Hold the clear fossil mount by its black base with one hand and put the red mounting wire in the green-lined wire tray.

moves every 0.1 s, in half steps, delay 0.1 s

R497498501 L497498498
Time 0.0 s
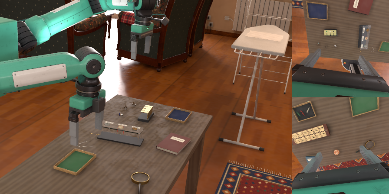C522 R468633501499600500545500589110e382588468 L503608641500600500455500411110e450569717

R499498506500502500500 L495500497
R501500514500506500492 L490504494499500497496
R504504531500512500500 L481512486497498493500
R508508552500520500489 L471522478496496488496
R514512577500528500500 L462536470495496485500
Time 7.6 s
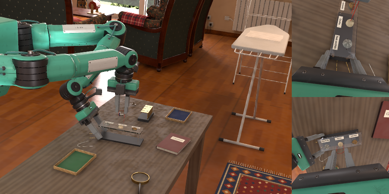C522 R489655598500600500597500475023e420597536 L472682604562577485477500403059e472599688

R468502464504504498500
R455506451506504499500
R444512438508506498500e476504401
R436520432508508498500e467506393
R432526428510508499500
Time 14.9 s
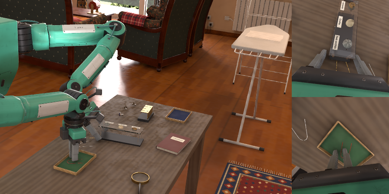C522 R451683555500600500549500413015e397610481 L472682604562577485477500403080e472599688

R496452495 L490482501
R494436491 L483468501
R492428486 L477458503
R492424483 L474448505
R492430483 L472444507
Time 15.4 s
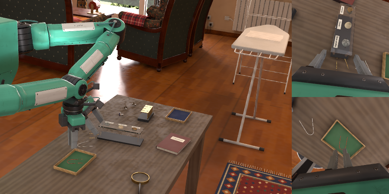C522 R450669553500600500549500413015e395603479 L469675605562577485477500403080e471597689

R492448486 L476454504
R495468490 L485468502
R497486493
L497494501
hold
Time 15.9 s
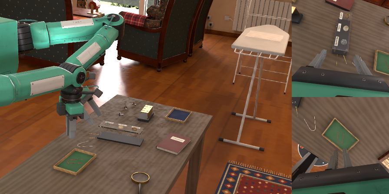C522 R449659550500600500549500413015e393597477 L465667606562577485477500403080e470592691

R497498501
hold
hold
hold
R499500502
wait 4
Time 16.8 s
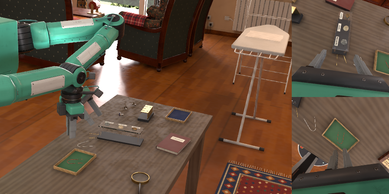C522 R449659550500600500549500413015e393597477 L465667606562577485477500403080e470592691

hold
hold
hold
hold
hold
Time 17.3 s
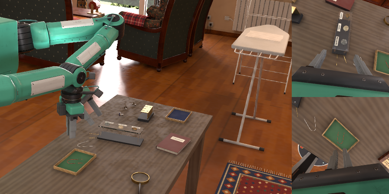C522 R449659550500600500549500413015e393597477 L465667606562577485477500403080e470592691

done
